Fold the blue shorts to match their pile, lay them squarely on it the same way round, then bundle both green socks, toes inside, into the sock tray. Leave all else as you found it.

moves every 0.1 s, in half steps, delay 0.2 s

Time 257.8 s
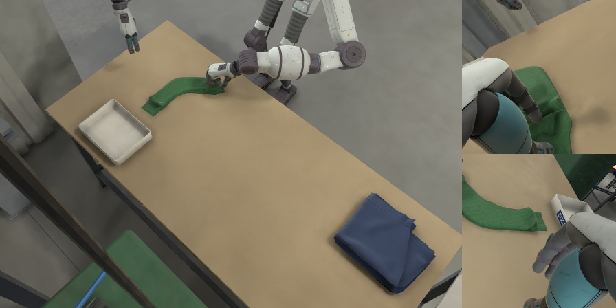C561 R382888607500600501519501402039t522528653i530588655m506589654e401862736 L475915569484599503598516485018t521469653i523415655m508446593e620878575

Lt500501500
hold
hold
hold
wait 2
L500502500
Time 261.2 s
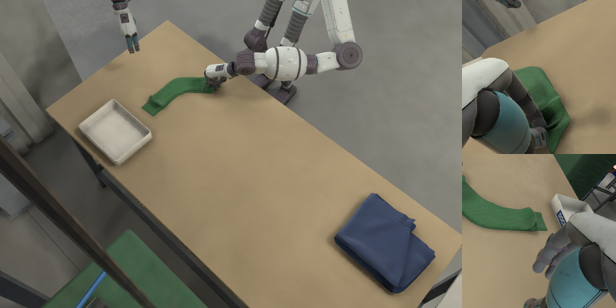C561 R382888607500600501519501402039t522528653i530588655m506589654e401862736 L472917570484599502597516485000t522447650i526434652m509444579e617880576

hold
hold
Lt504475489
Li505526487
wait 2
L496500498500500497500t505475488
L492498500500500494500i505527487
L487492501497500491500
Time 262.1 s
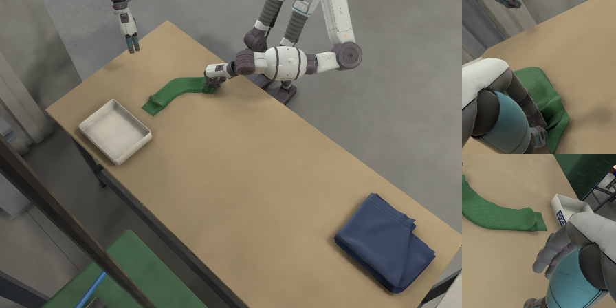C561 R382888607500600501519501402039t522528653i530588655m506589654e401862736 L472917570484599503597516485000t521447650i526434652m509444578e617880576

L483484502498500489500t505474488
L479474504498500486500t505473488
L477472502498500483500i506527486
L477474502498500483500
L479478504498500483500i506528486
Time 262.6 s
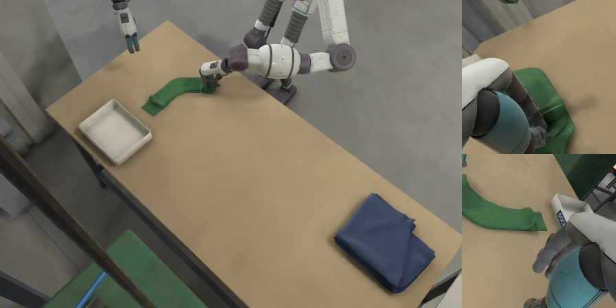C561 R382888607500600501519501402039t522528653i530588655m506589654e401862736 L468913570493600501599507484000t521447650i525435653m509444578e609880573

L479480504498500483500t501505502i499495502m500501515
L486488502t501502502i500498502
L494494500499500496500t501500502i500500502
Li500503501m500500503
Lt501499500i501505499
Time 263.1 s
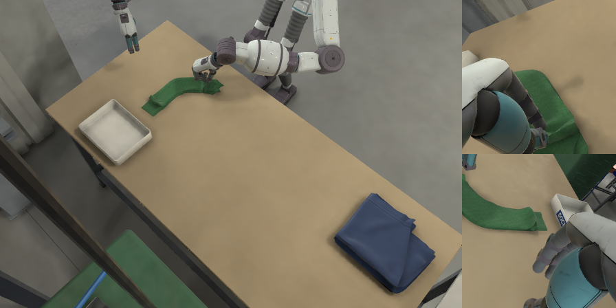C561 R382888607500600501519501402039t522528653i530588655m506589654e401862736 L464909571506600499599494484000t521450652i525432655m509446592e597877569

Lt502483494i503519493m500500497
Lt501492498i501507498m500501496
Lt500497500i499498501m500501496
Lt501497499i500497501m500500499
Lt501498499m500499501
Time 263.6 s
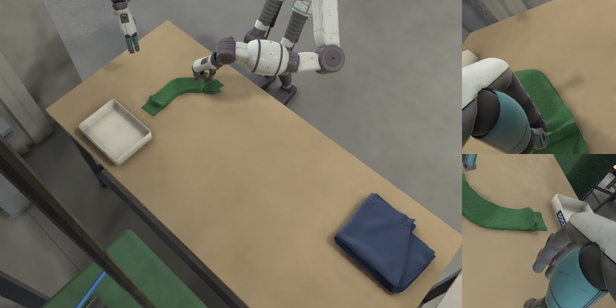C561 R382888607500600501519501402039t522528653i530588655m506589654e401862736 L464908571506600499599494484000t520452654i525437655m509446590e597877569

Lm500499503
Lt500497499i500501499
Lt500496499i500502499m500500501
Lt501496499
Lt501497499i500498500
Lt501498499i500497501m500500501
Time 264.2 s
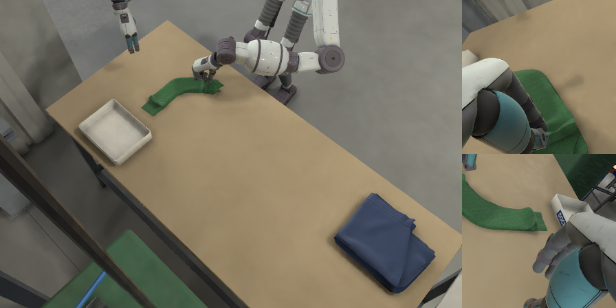C561 R382888607500600501519501402039t522528653i530588655m506589654e401862736 L464908571506600499599494484000t520452654i525436655m509445591e597877569

hold
Lt501497499i500498500
Lt501495499i501503499m500500499
Lt501491498i501506498m500501496
Lt501497499i500499500
Lt500498499i499497500m500500498
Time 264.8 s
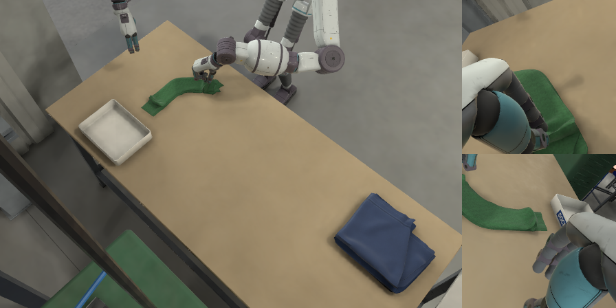C561 R382888607500600501519501402039t522528653i530588655m506589654e401862736 L464908571506600499599494484000t521452653i526436655m509446592e597877569

Lm500499501
Li500498500m500499503
Lt501496499m500500502
hold
hold
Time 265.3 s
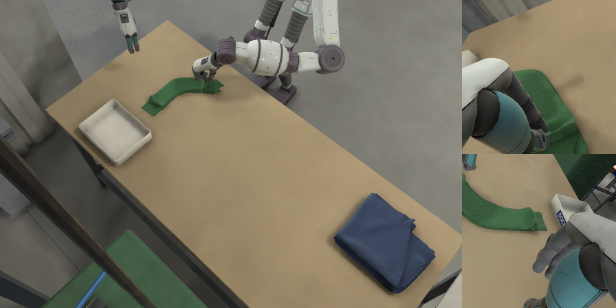C561 R382888607500600501519501402039t522528653i530588655m506589654e401862736 L464908571506600499599494484000t520453653i526437655m509445591e597877569

Lt501497499
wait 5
Lm500500499
hold
hold
Lt500497499
Li500497501
hold
hold
Lt501492498i501505498m500500499
R504500499t500499500i500501500 Lt503479492i504519491m500500497
R511500495 L500498500t504471487i505527486m500500496
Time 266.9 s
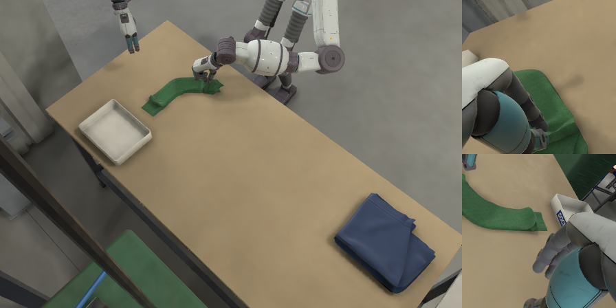C561 R382888607500600501519501402039t522528653i530588655m506589654e401862736 L464908571506600499599494484000t520451653i526434656m509446590e597877569

R523500489499502501500t500498500i500502500m500501500 L501496501t502480492i499516492m500500496
R534500484500502503500 L503494500t503494497i496503498m500500496
R544500480500504503500t500497500i500503500m500503500 L506494500t506500500i500499500
R553500475500504503500 L506492500500498503500t504507502i498495502m500501502
R566502471500504503500t500497500i500502500m500503500 L507490499t504515503i497486504m500500503
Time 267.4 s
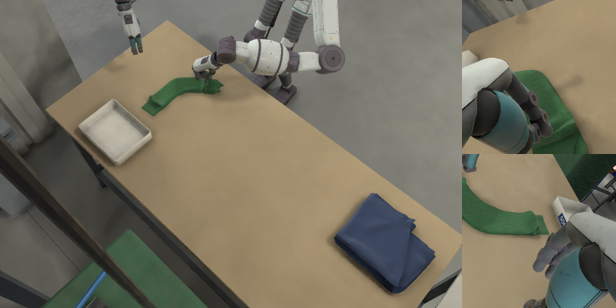C561 R387888605499600501518501402043t522526653i530590655m506590654e402863736 L465908571506600499599494484000t516439648i531444652m509445585e597877569

R576500467500506503500t500497500i500503500m500503500 L510488496t503519504i497481505m500500509
R580500463498506504500i500502500 L514486492501498501500t504518504i498481505
R582500461498506504500t500496500i500504500m500504500 L516484491i499489502
R582502464498506504500t500498500i500502500m500502500 L517484489500498503500t501504501i499496500
R577500465498506504500t500495500i500504500m500504500 L517484486500498503500t502501501i499499499
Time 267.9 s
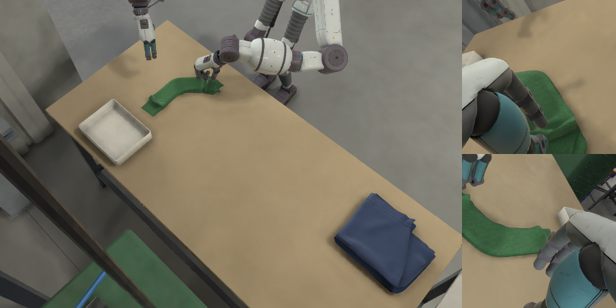C561 R405888596496600500513501401051t521523653i530594655m506594654e404866730 L467905570504600499599496486002t518458651i527425657m509446593e600876568

R576502467500506506500t500498500i500502500m500502500 L520486486i498500499
R575500468500506506500t500495500i500505500m500504500 L522484482501498501500
R575500468498506504500t500498500i500502500m500501500 L523482481t501501500i499499499
R573504470498506504500t500495500i500504500m500504500e515510458 L523482478500498503500i499499500
R570502470498506504500t500498500i500501500m500502500 L525482479i499498500
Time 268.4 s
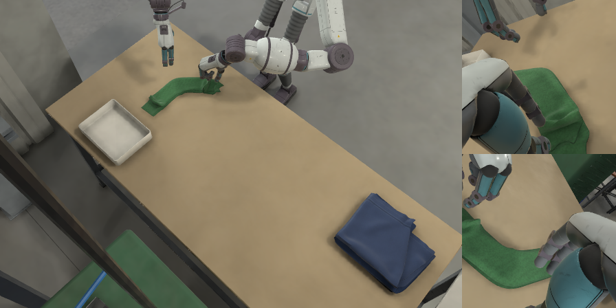C561 R424888588491600500507501400061t521517653i530599655m506599654e408871720 L472901566502600500599498487005t520460653i525424655m509446593e605873567

R567502472500506506500t500495500i500504500m500505500 L525482479500498503500i499499500
R566504474498506504500t500499500i500502500m500502500 L525482477t500502501i499499500
R563504474498506504500t500496500i500505500m500504500 L526482475501498501500t501501501
R564506475500506508500t500498500i500502500m500501500 L528480471t501503501i499497500
R569508474501508516500t500495500i500504500m500504500 L532478467500498500500t501502500
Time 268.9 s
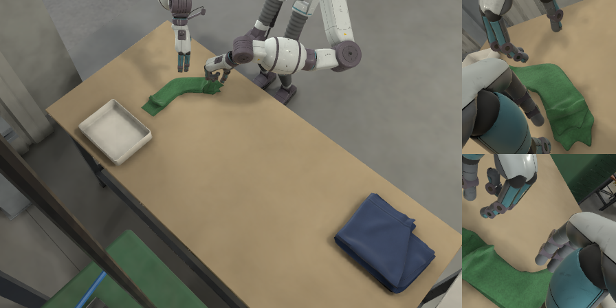C561 R442889580488599500502500400069t521513653i530603655m506603654e413874709 L478896561500600500599500489008t520462653i524422655m509446593e612870567

R572514474502508523500t501498500i500501500m500502500 L539478460500498500500t500501500i499499500
R572522474502508526500t501496500i500504500m500505500 L548476452t500503500i500497500
R569528474502508528500t500498500i500502500m500502500 L553474445500498500500t500502500i500499500
R566534476502508528500t500495500i500505500m500504500e539504436 L558474439500496500500t500505500i499496500
R560538479502508528500t500498500i500502500m500501500 L560476435t500501500i500499500
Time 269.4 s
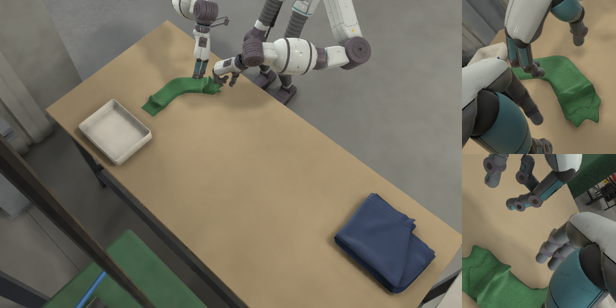C561 R458893574472596502495501400079t521508653i530608655m506608654e421877695 L488890551500600500600500490013t521465653i523419655m509446593e620864566

R551542482502508528500t500496500i500504500m500504500 L561478437500498500500t500503500i499496500
R544542486502508526500t500498500i500501500m500502500 L560480438500498500500t500501500i500499500
R530540491499506523500t500495500i500504500m500505500 L561484440t500504500i499496500
R521540496498504518500t500494500i500506500m500506500 L557490444t500504500
R513538499498500516500 L551494452
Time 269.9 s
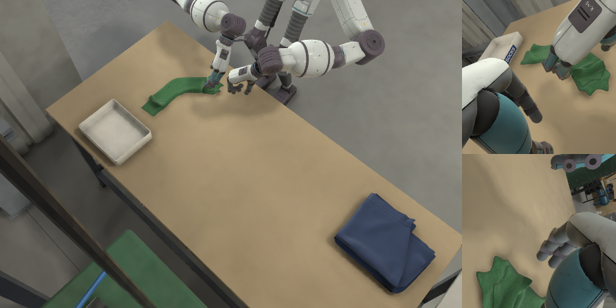C561 R471902569450586507487500401088t521504653i530612655m505612654e431879681 L503885535500600500600500493018t521469653i522415655m509446593e632855566

R510534499500498511500t500497500e507504496 L544494459
R506530500498498510500e504502499 L536496466
R503524500498500507500 L528498471
R501520501498500504500 L522502479
R500512500500500503500 L515500486
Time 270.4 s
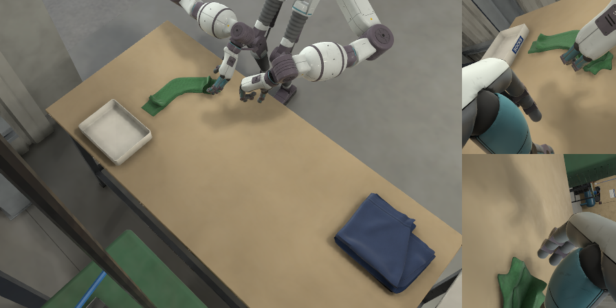C561 R473911569440580505487497401099t521498653i530618655m505618654e435881678 L515883524500600500600500493023t521472653i522413655m509446593e639850567

hold
hold
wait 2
R497502500
R494504500499498501500
R490504501
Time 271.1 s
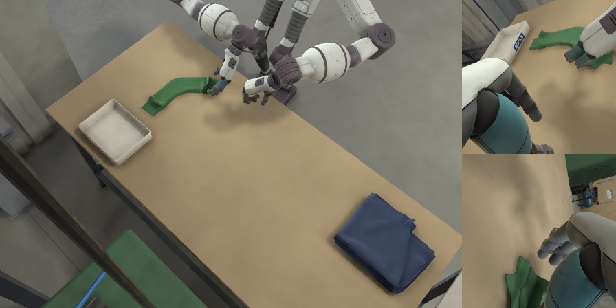C561 R473913569439579505487497401099t521498653i530618655m505618654e436882679 L517883521500600500600500493023t521472653i522413655m509446593e641849568

R491504503497498500500
R493506501
R494508500497498500500 L501500499
R494506500
R496506501
